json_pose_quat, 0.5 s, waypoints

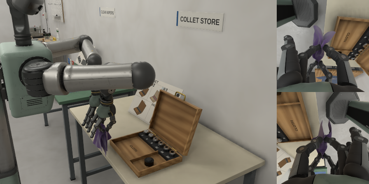R 356 -85 191, -3 17 -99, -100 -2 3, 0, tips 0 -9 145, 23 78 145, 0 9 147, -23 78 145. L 366 7 191, 0 -17 -99, 100 2 0, 1, tips 0 8 145, 23 -86 142, 0 -10 147, -23 -83 143. Base. Camera -37 -1145 788, 45 83 -34, 88 -48 -1
{"right": {"position": [0.356, -0.085, 0.191], "rotation": [0.049, -0.710, 0.699, 0.070], "gripper": 0.000, "thumb": [0.000, -0.009, 0.145], "index": [0.023, 0.078, 0.145], "middle": [0.000, 0.009, 0.147], "ring": [-0.023, 0.078, 0.145]}, "left": {"position": [0.366, 0.007, 0.191], "rotation": [0.060, 0.698, 0.711, -0.062], "gripper": 0.001, "thumb": [0.000, 0.008, 0.145], "index": [0.023, -0.086, 0.142], "middle": [0.000, -0.010, 0.147], "ring": [-0.023, -0.083, 0.143]}, "base": [0.000, 0.000, 0.000]}

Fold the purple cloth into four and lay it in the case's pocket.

{"right": {"position": [0.355, -0.090, 0.191], "rotation": [0.050, -0.710, 0.699, 0.070], "thumb": [0.000, 0.003, 0.139], "middle": [0.000, -0.010, 0.138], "ring": [-0.023, 0.079, 0.145]}, "left": {"position": [0.364, 0.002, 0.191], "rotation": [0.060, 0.699, 0.710, -0.061], "gripper": 0.000, "thumb": [0.000, 0.002, 0.142], "index": [0.023, -0.090, 0.138], "middle": [0.000, -0.001, 0.143], "ring": [-0.023, -0.082, 0.143]}}
